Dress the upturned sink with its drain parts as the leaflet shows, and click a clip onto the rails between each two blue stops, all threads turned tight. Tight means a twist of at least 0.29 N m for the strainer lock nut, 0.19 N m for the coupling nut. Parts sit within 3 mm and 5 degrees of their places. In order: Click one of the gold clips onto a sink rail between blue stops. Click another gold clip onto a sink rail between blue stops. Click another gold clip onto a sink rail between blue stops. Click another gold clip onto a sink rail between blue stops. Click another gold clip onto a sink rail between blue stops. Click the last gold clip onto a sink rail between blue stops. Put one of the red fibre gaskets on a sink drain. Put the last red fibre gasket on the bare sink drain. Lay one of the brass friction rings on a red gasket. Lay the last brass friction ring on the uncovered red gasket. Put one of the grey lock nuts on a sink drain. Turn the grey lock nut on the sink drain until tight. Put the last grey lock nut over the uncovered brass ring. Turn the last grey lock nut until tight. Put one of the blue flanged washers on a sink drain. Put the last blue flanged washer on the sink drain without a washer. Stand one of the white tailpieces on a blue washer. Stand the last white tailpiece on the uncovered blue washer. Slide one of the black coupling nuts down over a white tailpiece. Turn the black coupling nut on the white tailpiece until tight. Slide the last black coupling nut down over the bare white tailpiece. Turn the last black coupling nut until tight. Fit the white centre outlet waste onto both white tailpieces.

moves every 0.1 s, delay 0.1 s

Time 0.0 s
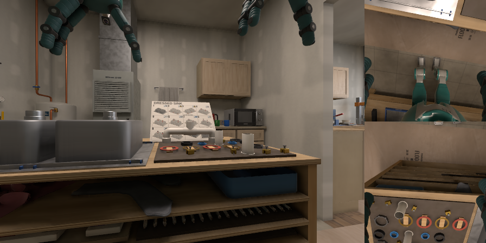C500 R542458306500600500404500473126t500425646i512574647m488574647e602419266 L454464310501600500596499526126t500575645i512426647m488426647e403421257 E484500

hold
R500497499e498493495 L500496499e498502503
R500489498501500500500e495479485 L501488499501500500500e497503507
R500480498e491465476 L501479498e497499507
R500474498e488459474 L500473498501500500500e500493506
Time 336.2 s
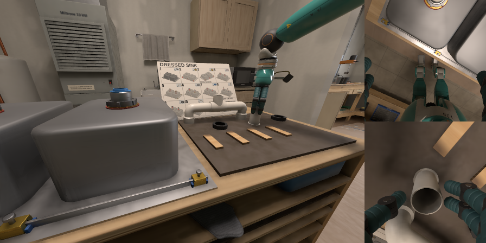C520 R574530370500600500448500415047t500467646i512531647m488531647e605444308 L419461275501600500570499571126t500575645i512426647m488426647e403432208 E454520

hold
R500501500
Rt500505500i500495500m500495500
Ri500494500m500494500
Rt500505500
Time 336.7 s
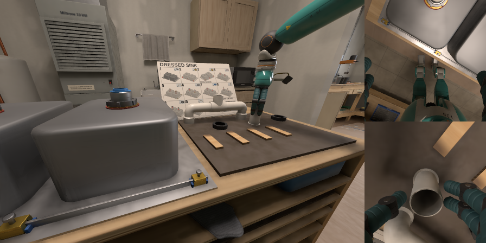C520 R574531370500600500448500415043t500469646i512530647m488530647e604444309 L419461275501600500570499571126t500575645i512426647m488426647e403432208 E454520

Rt500506500i500494500m500494500
Rt500506500i500494500m500494500
Rt500506500i500494500m500494500
Rt500502499i500498499m500498499
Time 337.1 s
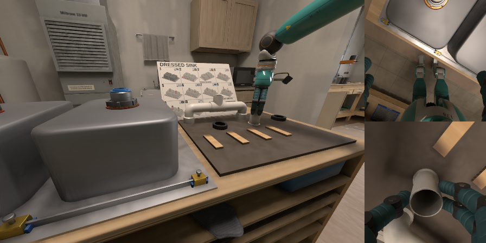C520 R574531370500600500448500415032t500474646i512524647m488524647e604444309 L419461275501600500570499571126t500575645i512426647m488426647e403432208 E454520

Rt500505498i500496498m500496498
Rt500507498i500495498m500495498
Rt500507498
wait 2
R500498500
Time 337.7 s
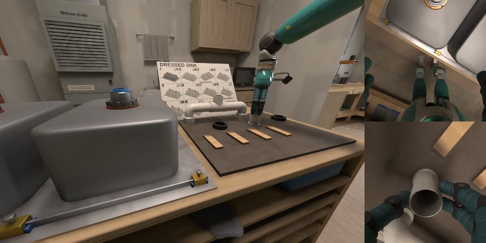C520 R574531370500600500448500415031t500475646i512523647m488523647e604444309 L419461275501600500570499571126t500575645i512426647m488426647e403432208 E454520

R500496500
R499492499
R496488498
R488483496
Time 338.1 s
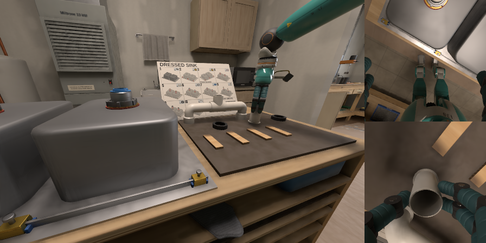C520 R573529370500600500448500415031t500475646i512523647m488523647e605443308 L419461275501600500570499571126t500575645i512426647m488426647e403432208 E454520

R480478492
R470474487
R461472484
R454472482
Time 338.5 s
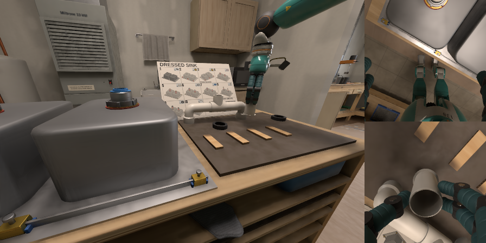C520 R563518366500600500448500415031t500475646i512523647m488523647e605442307 L419461275501600500570499571126t500575645i512426647m488426647e403432208 E454520

R451471481
R449472480
R448473479
R448474479
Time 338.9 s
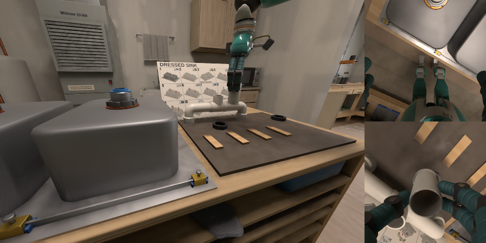C520 R540506358500600500448500415031t500475646i512523647m488523647e601443312 L419461275501600500570499571126t500575645i512426647m488426647e403432208 E454520

R447475479
R446477478e466503524
R447478478
R446478479
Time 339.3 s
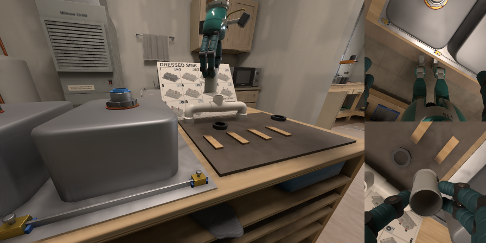C520 R517495348500600500448500415031t500475646i512523647m488523647e589446322 L420461275501600500570499571126t500575645i512426647m488426647e403432208 E454520

R445481479
R445482478
R445483478e447494511
R444485478
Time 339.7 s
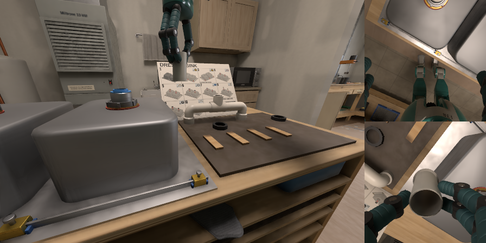C520 R492487339500600500448500415031t500475646i512523647m488523647e567446331 L419461275501600500570499571126t500575645i512426647m488426647e403432208 E454520

R444486478
R448490479
R454496481
R464501485
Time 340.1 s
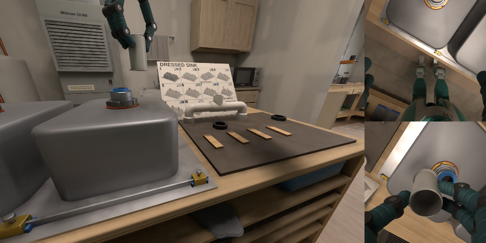C520 R468481330501600500448500415031t500475646i512523647m488523647e543443333 L419460275501600500570499571126t500575645i512426647m488426647e403431208 E454520

R474503490
R485506495
R493506498
R498504499
